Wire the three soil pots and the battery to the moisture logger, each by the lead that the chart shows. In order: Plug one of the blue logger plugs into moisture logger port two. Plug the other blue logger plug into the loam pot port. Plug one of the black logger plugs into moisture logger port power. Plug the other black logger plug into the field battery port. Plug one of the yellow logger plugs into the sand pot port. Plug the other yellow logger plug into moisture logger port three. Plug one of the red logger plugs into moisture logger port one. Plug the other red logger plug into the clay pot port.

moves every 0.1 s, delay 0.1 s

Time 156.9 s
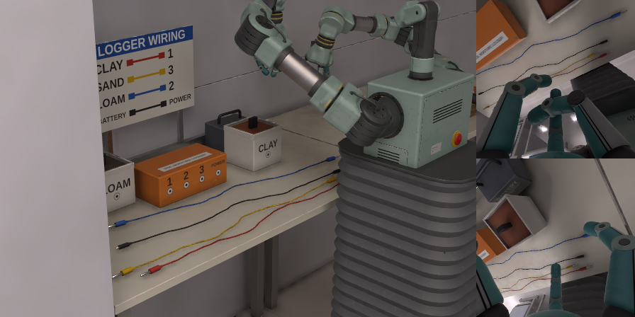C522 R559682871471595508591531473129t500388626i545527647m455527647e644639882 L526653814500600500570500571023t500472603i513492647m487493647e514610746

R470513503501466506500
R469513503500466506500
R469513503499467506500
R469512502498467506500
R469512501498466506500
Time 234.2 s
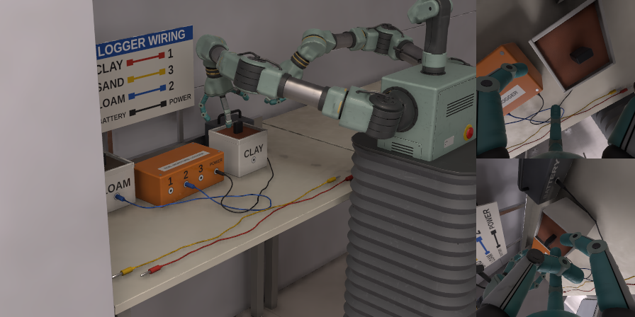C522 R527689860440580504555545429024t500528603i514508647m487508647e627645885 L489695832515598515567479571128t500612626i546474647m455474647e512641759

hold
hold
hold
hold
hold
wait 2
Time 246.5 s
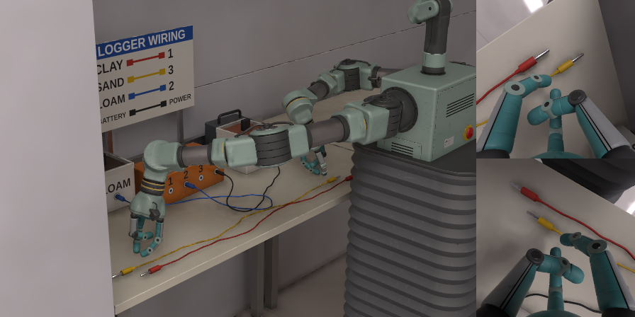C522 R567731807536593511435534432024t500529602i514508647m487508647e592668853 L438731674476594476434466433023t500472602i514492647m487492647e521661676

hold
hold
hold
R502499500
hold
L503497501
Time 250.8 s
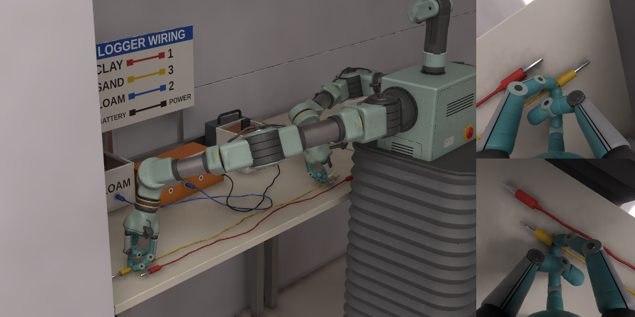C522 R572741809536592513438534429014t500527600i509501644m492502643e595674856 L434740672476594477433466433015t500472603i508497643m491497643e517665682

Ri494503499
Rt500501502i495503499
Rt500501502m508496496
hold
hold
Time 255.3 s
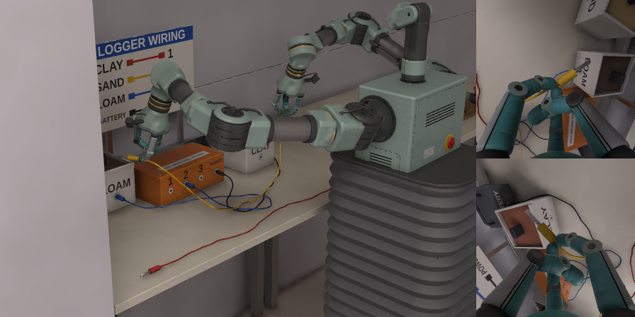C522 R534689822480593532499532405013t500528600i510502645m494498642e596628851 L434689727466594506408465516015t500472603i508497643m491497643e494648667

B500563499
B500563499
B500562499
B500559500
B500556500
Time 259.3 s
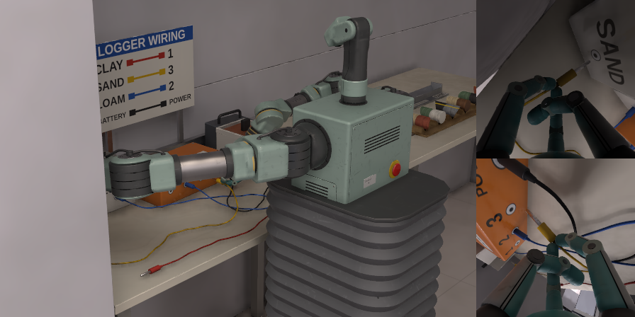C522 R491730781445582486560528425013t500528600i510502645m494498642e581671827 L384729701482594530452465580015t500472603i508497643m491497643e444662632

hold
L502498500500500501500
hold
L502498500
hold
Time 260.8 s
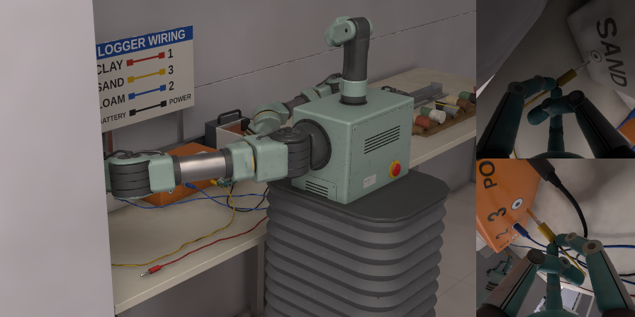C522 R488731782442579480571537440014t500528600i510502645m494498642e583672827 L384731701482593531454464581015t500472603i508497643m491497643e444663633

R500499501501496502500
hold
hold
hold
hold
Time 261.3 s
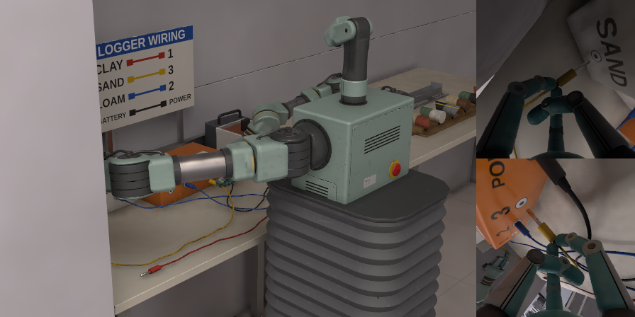C522 R487731782441578477573539444013t500528600i510502645m494498642e584672828 L384731701482593531454464581015t500472603i508497643m491497643e444663633

R501498502501499500500 L501499503499500499500
R500499503 L500499506
R499499504502499500500 L499500509
R498499503501499500500 L499499508499501499500
R497498503 L498499507
R496498504 L498498507
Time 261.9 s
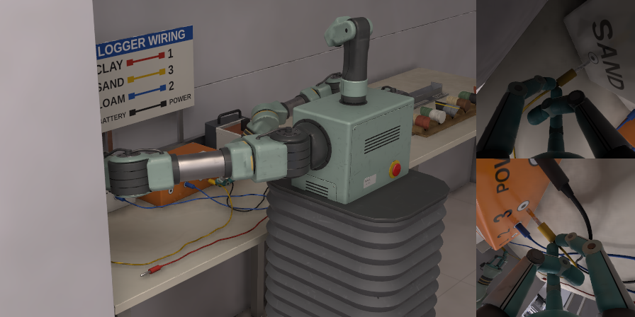C522 R487731784442578478574540446014t500528600i510502645m494498642e583671827 L383731703483594530453466582015t500472603i508497643m491497643e443663636

R496498505 L498498507
R496499505 L498498507
R497499503
R499499501500500501500e496497499 L500498503
Re496497499
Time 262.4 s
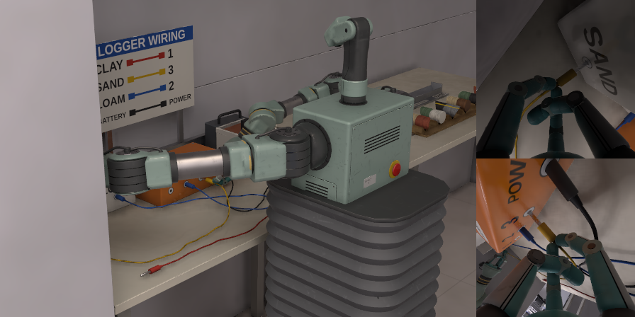C522 R484731785442578478574540446013t500528600i510502645m494498642e582671827 L382731706484594530454466582015t500472603i508497643m491497643e442663640

hold
hold
hold
hold
hold
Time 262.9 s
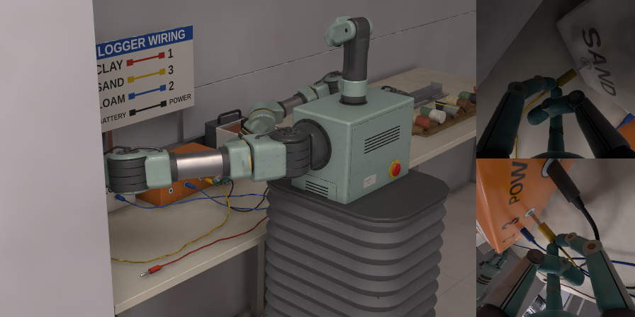C522 R484731785441578478574540446014t500528600i510502645m494498642e582670827 L382731706484594530454466582015t500472603i508497643m491497643e442663640

L501498499
hold
hold
hold
L501497502
L500497504
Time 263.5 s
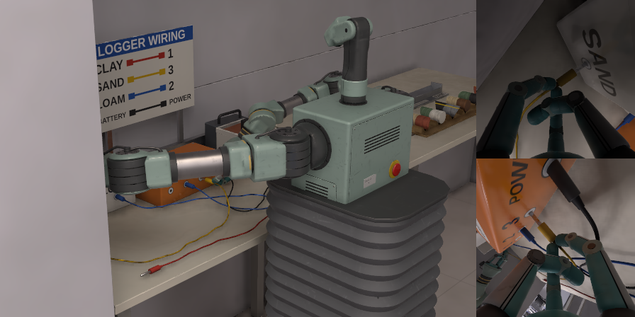C522 R484731785441578478574541446014t500528600i510502645m494498642e582670827 L382731706484594530454466582015t500472603i508497643m491497643e442663640

L498496507501500501500
L497496509
L495495511503500502500
L495495513505500503500
L494495514506500504500
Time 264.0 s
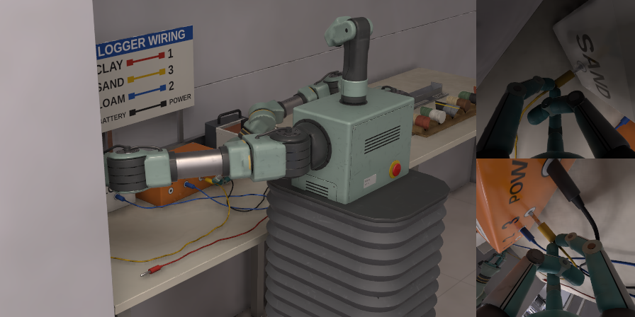C522 R484731785441578478574541446014t500528600i510502645m494498642e582670827 L380730708483594530454465582016t500472603i508494644m492494644e442663642

L494495514506500504500t500501497
L493495516i493508495m508508495
L494497516t500500498e498499515
L495497515m509511494
R500499501 Li492508495m507508495
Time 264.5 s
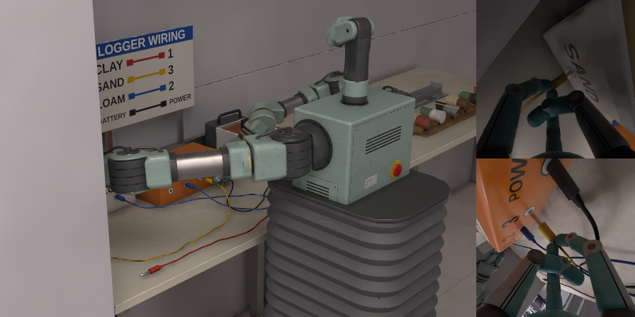C522 R484731785441578478574541446014t500528600i510502645m494498642e582670827 L378729711481591535454460579022t500473600i508489644m490487645e441664644

L499499508t500500501
L502500504
L503501500501500501500t500500502
L504502498500500500500i490503495
L504502499i490501495m506511496
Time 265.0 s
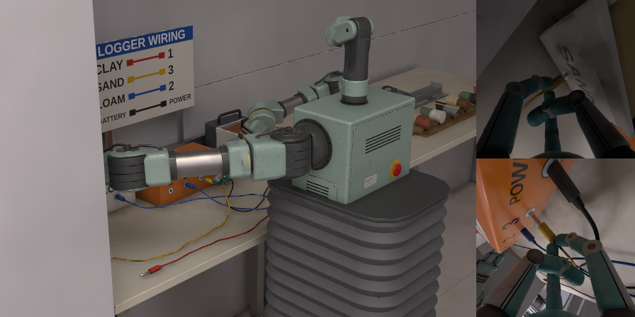C522 R484731785441578478574540446014t500528600i510502645m494498642e582670827 L378729712480591536455459579023t500472601i510494645m490484644e441663644

L503502500t500500498
Li490497496
hold
hold
L504499496497500499500
L506498492495500498500
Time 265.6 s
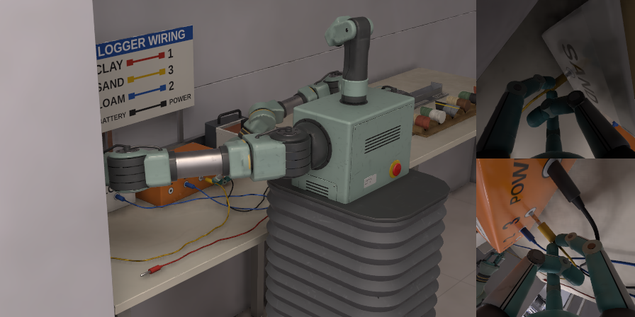C522 R484731785441578478574541446014t500528600i510502645m494498642e582670827 L378730712480591535455460579020t500472600i510497644m490487644e441663643

L505496495497500499500
L501495501501500500500t500500503i492500497
L498494507504500502500t500500502i495503497m506501497
L496494510505500503500t500500499i495504497
L495495513t500500497i495506496m507504496
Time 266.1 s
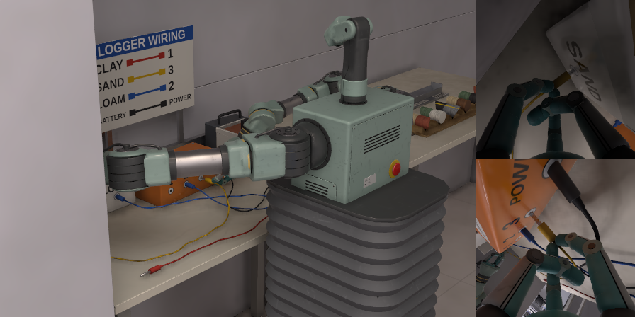C522 R484731785441578478574541446014t500528600i510502645m494498642e582670827 L379729710482592534454462580018t500472602i506491644m490491644e442663643

L494496514i495508496
L495497514i495509495
L497497511
L500498506
L502501497t500500502i495503497
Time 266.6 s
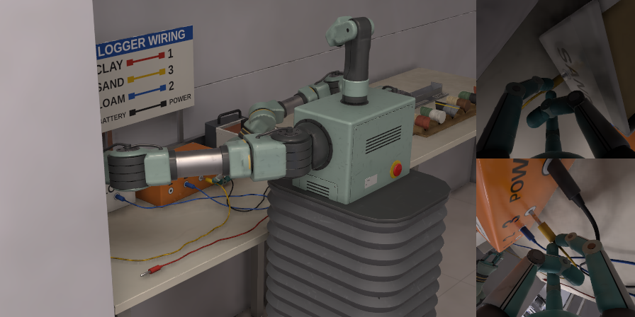C522 R484731785441578478574541446014t500528600i510502645m494498642e582670827 L377728714480591536455459579019t500472599i506496642m489487644e441663646

L505502490500500500500
L506502489499500500500t500500503m506503497
Lt500500501m507503496
Lt500500498m507503496
Lm507504496
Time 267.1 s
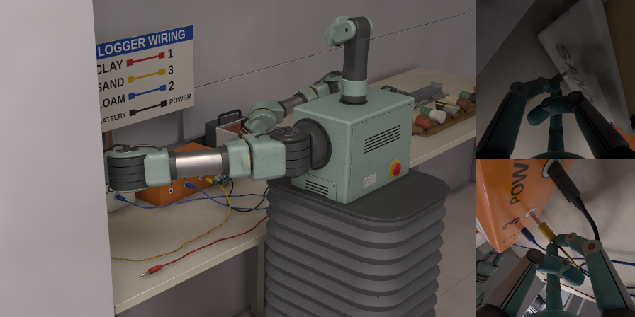C522 R484731785441578478574541446014t500528600i510502645m494498642e582670827 L378729713480591536455459579011t500472602i503500640m492497642e441663643

Lm507504496
L501498500500500500500m507504495
Lm507505495
Lt500500501
hold
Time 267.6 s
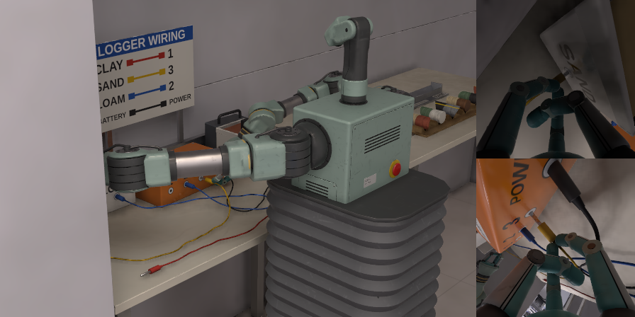C522 R484731785441578478574541446014t500528600i510502645m494498642e582670827 L378729712480591536455459579011t500472599i504500640m492500640e441663643

Lt500500502
Lt500500502i510491507m494491506
Lt500500501
Lt500500498i511491507m494492506
Li512489506m496496502
Li512490504
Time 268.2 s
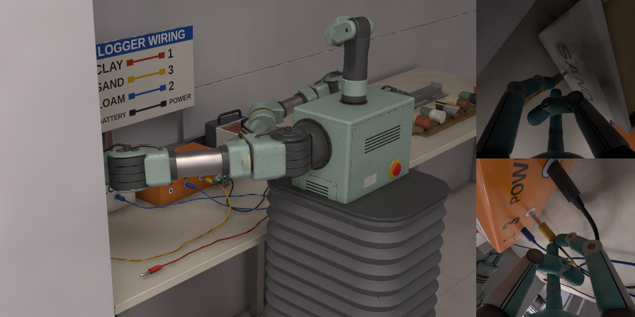C522 R484731785441578478574541446014t500528600i510502645m494498642e582670827 L378728712480591536455459579021t500472601i512494645m487493646e441663643

Li503498500
Li498503499
Li495504498
Lt500500501i496503499
Lt500500502
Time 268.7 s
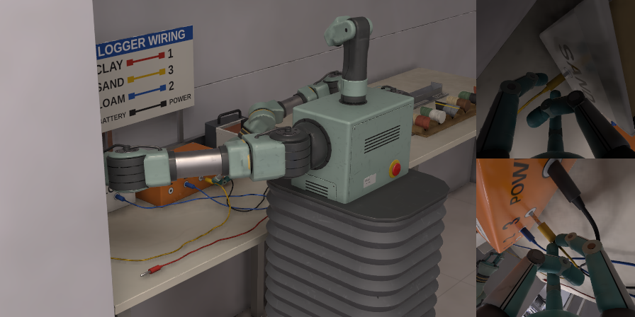C522 R484731785441578478574541446014t500528600i510502645m494498642e582670827 L378729712480591536455459579028t500472599i517490647m485491646e441663643

Lt500500502
Lt500500502
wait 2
L507500493502500502500
L510502486504499503500
L510504486504499503500
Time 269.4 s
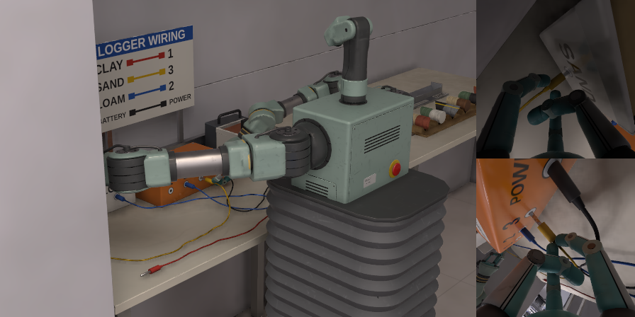C522 R484731786441578478574540446013t500528600i510502645m494498642e582670827 L379729711479591536455458579026t500472603i515491647m485491646e442663643

L505503493
L502502500
hold
hold
hold
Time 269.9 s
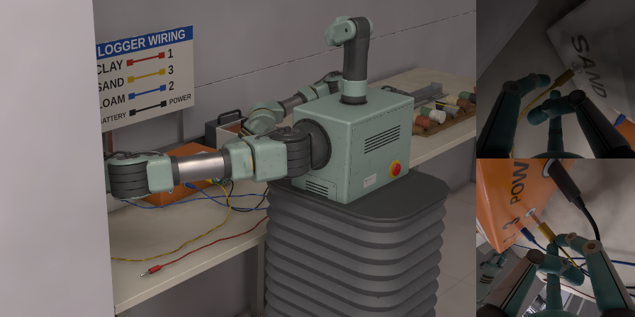C522 R484731785441578478574541446014t500528600i510502645m494498642e582670827 L380731709477589539456455577026t500472602i515491647m485491646e443665637

hold
Li494504500m506504500
Li487508493m512507494
Li487508493m513508493
Li487507492m513507492
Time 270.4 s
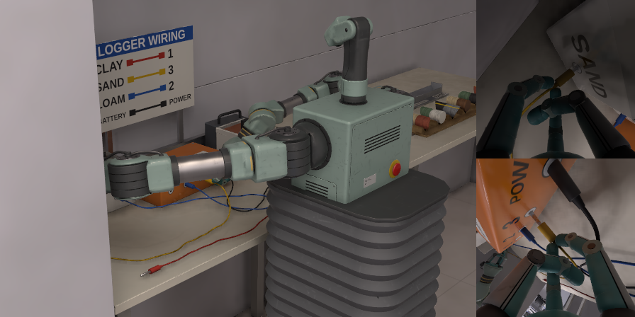C522 R484731785441578478574541446013t500528600i510502645m494498642e582670827 L380731709477589539456455577016t500472602i509496645m491495644e443665637

Li487506492m513506492
Li487505492
Lt500500497i487504492m513504492
hold
hold
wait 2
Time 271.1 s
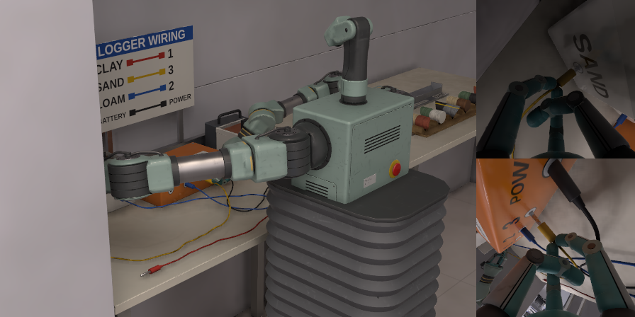C522 R484731785441578478574541446014t500528600i510502645m494498642e582670827 L380731709477589539455455578014t500472600i508498644m491497643e443665637

L500495506
L499493510
L497491513
L495491515
L494491517
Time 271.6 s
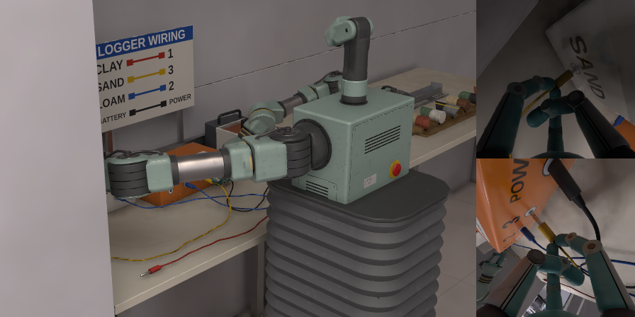C522 R484731785441578478574541446014t500528600i510502645m494498642e582670827 L380730710478590538455455578016t500472600i508495644m492495644e443664638

L494493517
L495493516t500501499i488510491m513510491
L497495512i488510491m511508493
L501496505
L504497501
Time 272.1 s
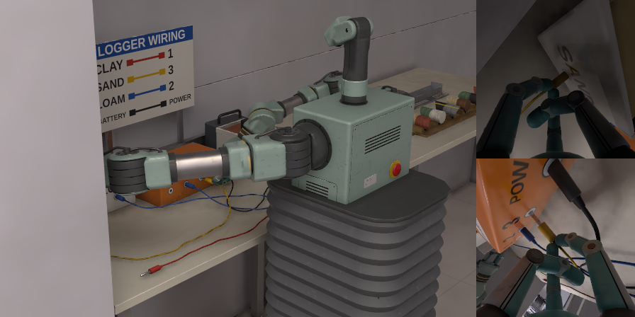C522 R484731785441578478574540446014t500528600i510502645m494498642e582670827 L378730713478590538455456578018t500473599i508491644m492491644e442664643

L505498498t500499501i487510491
L506500497
hold
L504499499
hold
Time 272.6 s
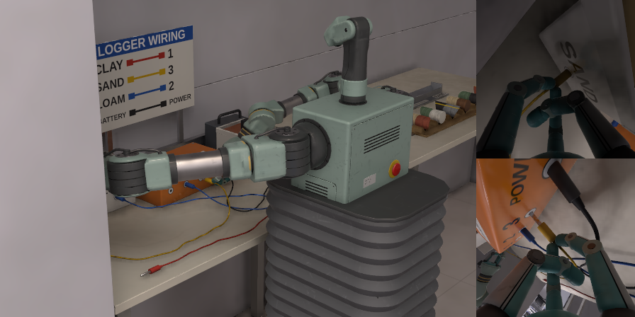C522 R484731786441578478574541446014t500528600i510502645m494498642e582670827 L379730712477589539456455578015t500472600i509496644m493496643e442664640

hold
hold
R500498501
R499497503
R496497506501501501500
R494496508502501502500
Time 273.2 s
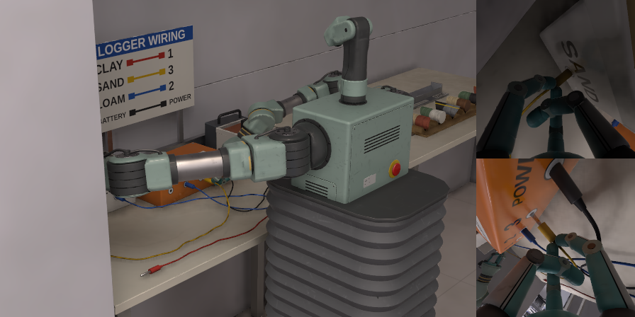C522 R484731786441578478574540446013t500528600i510503645m494498642e582670827 L379730712477589539456455577014t500472600i509497644m493497643e442665640

R493496510503502504500
R492496511504503505500
R491496512504504506500t500500499m509496494
R490496512504505506500i495494497m510495494
R489496513t500500501m510493493
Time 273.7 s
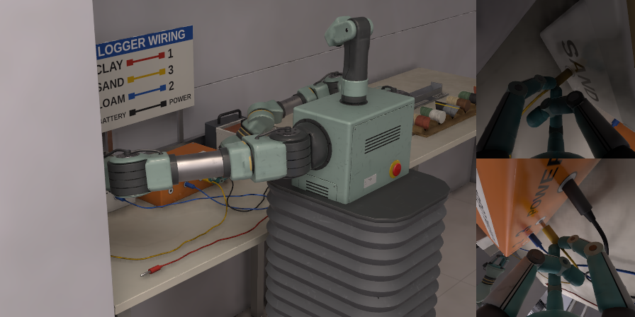C522 R481730789437576482570546446016t500528599i508509646m493502644e581671827 L379730712477589539456455577013t500472600i509497644m493497642e442665640

R488496514503503503500i496490496m510490492
R489497513i495491496m510491492
R493497509t500500501
R499497504
R502498501
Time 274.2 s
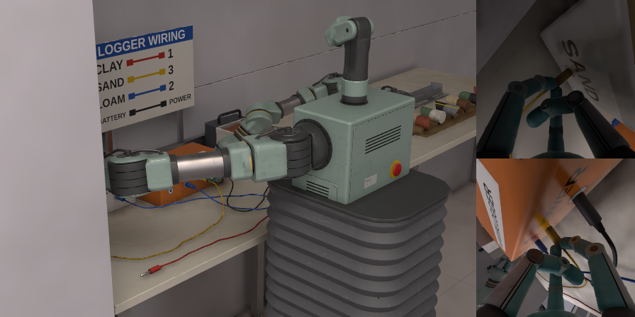C522 R478730791435575485568549445018t500528601i508511646m493504644e580671827 L379730712477589539455455577013t500472600i508498643m493497642e442665640

R503499499500500501500
R504500497499499500500
R503500498
R502500499t500500498
Rt500500499i493496496
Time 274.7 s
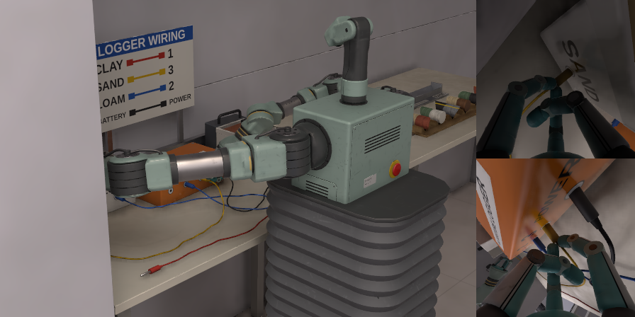C522 R479730790435575485569548445014t500528601i510506646m495498642e581672827 L379730712477589539455455577013t500472600i508497643m493497642e442665640

Ri492497496
Rt500500501
Rt500500502m508497496
Ri492496496m508497495 Li506496499m494496499
Lt500500501
Li506497499m494497499
Lt500500502i507496501m493496503
Lt500500502i502498503m497498504
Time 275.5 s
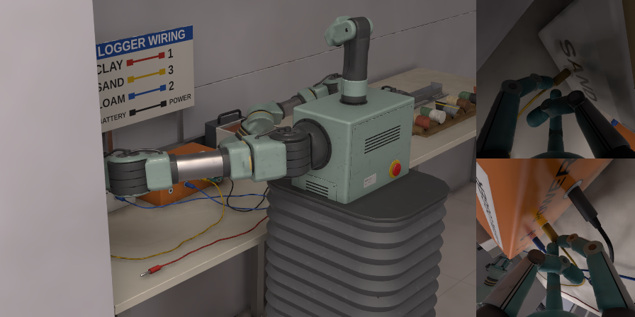C522 R480730790435575484569548445013t500528602i509506646m497497640e581672827 L379730713477589539456455577021t500472600i513494642m489494641e442665640

Li498500502m501500502
Lt500501498i496501502m502501502
R501498499500500500500t500500499 Lt500501497i498500502m501500502
hold
Rt500500501 Lt500500499
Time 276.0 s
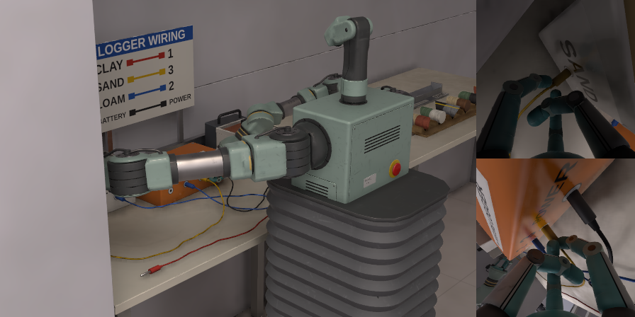C522 R480730791435575485568548445013t500528601i507506645m503494636e581672827 L379730712477589539456455577023t500473600i513493646m486492646e442665640

hold
Rt500500501 Lt500500501
Rt500500498
Rt500499497 Lt500499502
Ri506504500m494507507 Lt500499502
Rm489510508 Lt500499502
Ri506503499m489510507 Lt500500501
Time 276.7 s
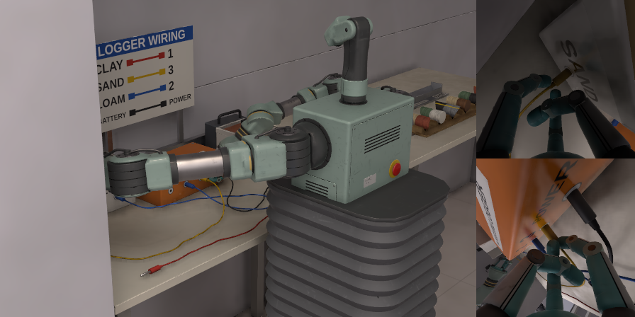C522 R479730790435575485569548445013t500527599i508507645m502495637e581672827 L379730712477589539456455577024t500472601i514492646m486492646e442665640

Rt500501501i505502500m489510507
Ri502500500m488510507
Rt500501502i500500501m488510507
Rt500500502i499499501m491506503
Rt500500501m497500500
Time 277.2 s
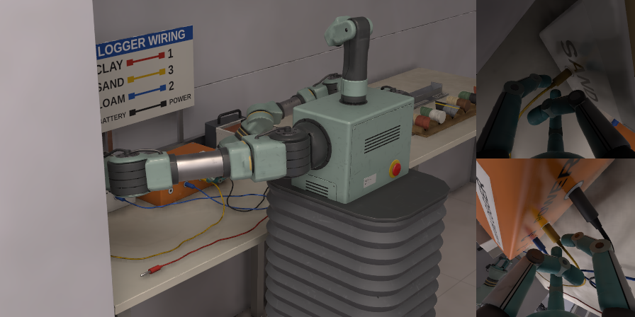C522 R479730790435575485569548445025t500528601i514510645m488509647e581672827 L379730712477589539456455577024t500472602i514492646m486492646e442665640

Rt500499498i499498501m501497499
Rm503497499
hold
Rt500500499
hold
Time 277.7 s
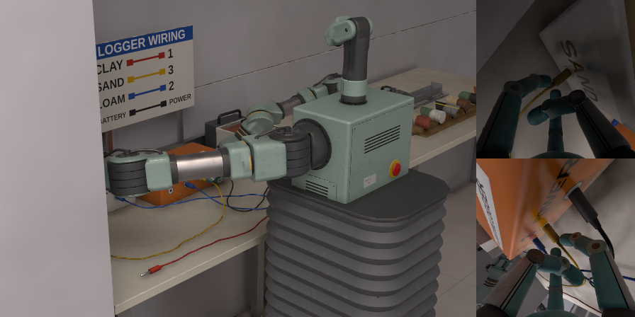C522 R479730790435575485569548445023t500527599i513508646m486508647e581672827 L379730712477589539456455577024t500472602i514492646m486492646e442665640

Rt500500501
hold
R501496500t500501502 L503496499
R502491500500501500500t500501502 L504492496500499500500
R502485500501504499500t500501502e496489500 L505486493500497500500
R503479500501507499500e495484500 L506481490500494500500
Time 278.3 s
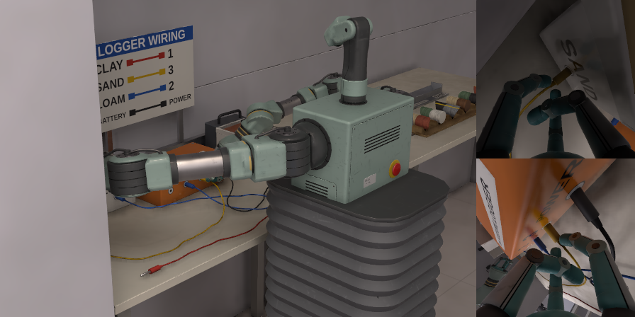C522 R479729790435575485568548445024t500528602i513508646m487508647e581671827 L379729712477589539455455577024t500472602i514492646m486492646e442664639

R503472499502510498500 L506473488500490500500
R503465498502514497500 L506463486499486499500
R504459496503516496500 L503456487499483499500
R504457494503518496500 L500454488499482499500
R505461492503516496500 L497459491499484499500
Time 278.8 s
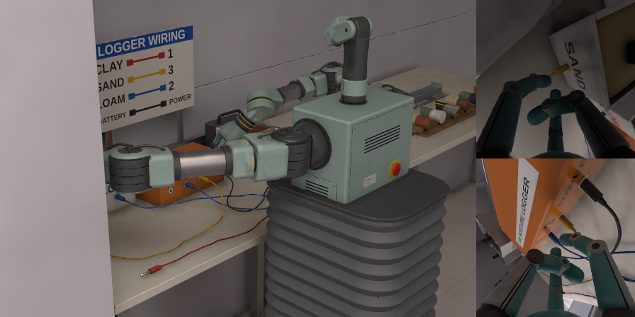C522 R480716790437578498560547435024t500529603i513508646m487508647e578663827 L381717706472590534442456569024t500472602i514492646m486492646e444659633

R505469492502513497500 L494467494499488500500
R504479493501509498500 L495478497499492500500
R503488496 L497488499
hold
R502498499
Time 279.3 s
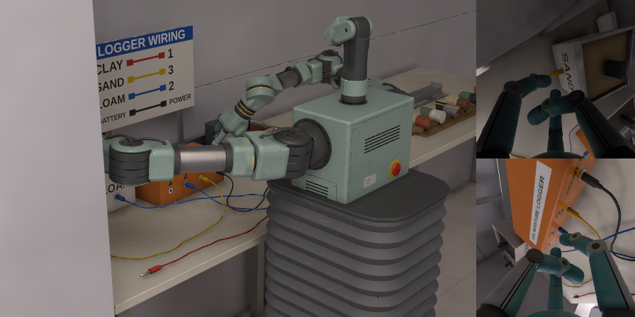C522 R481706788440580509551547428024t500529603i513508646m487508647e573652824 L378706704468590529433457560024t500472602i514492646m486492646e444654634

L502498500500500500500
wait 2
B498495500
B496486500
R503498501500500500500 B492476500
B489466500
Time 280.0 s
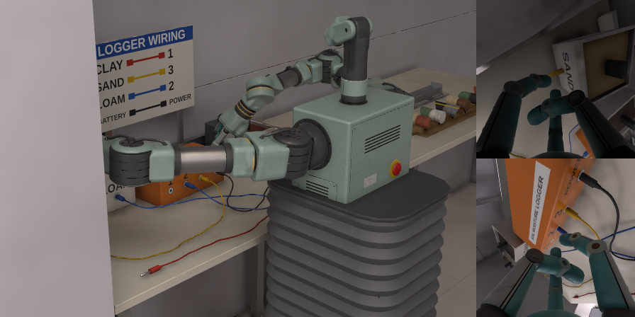C522 R482707788441580510551547428024t500529603i513508646m487508647e575652825 L379707705468590529432457560024t500472602i514492646m486492646e446654635

B486457500
B484449501
R502499500 B482443501
B480437500
B478434500
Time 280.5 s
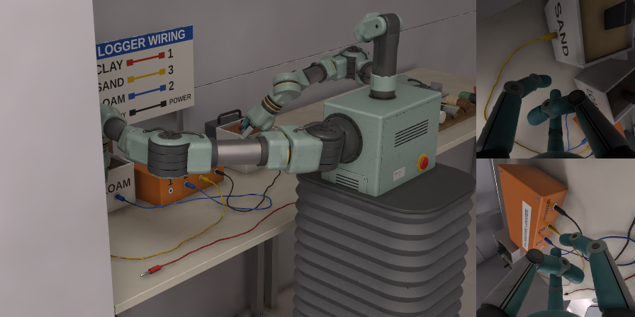C522 R504706800440580509551547428024t500529602i513508646m487508647e596652837 L401706716468590529433457560024t500472602i514492646m486492646e467654645

B478432500
B478431501
B478432501
B478435500
B480439500
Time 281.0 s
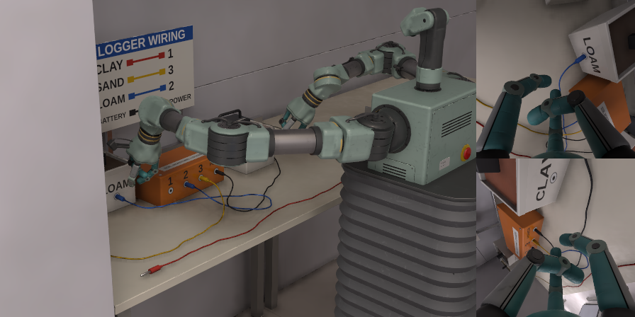C522 R536706816440580509551547428024t500529603i513508646m487508647e627652853 L433706732468590528432457560024t500472602i514492646m486492646e499654662

B482445500
B485452501
B487460500
B490469500
B493479500
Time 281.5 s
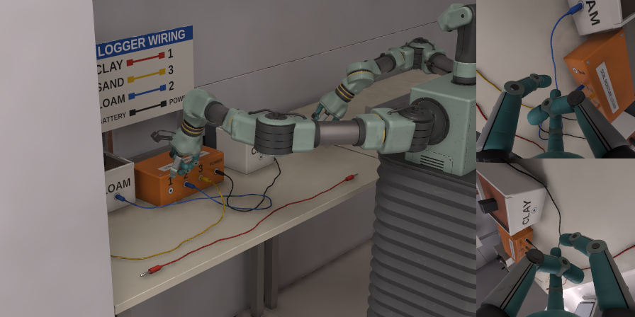C522 R562706830440580509551547428024t500529603i513508646m487508647e652652866 L459706746467590528432457560024t500472602i514492646m486492646e524654675

B497489500
hold
hold
hold
hold
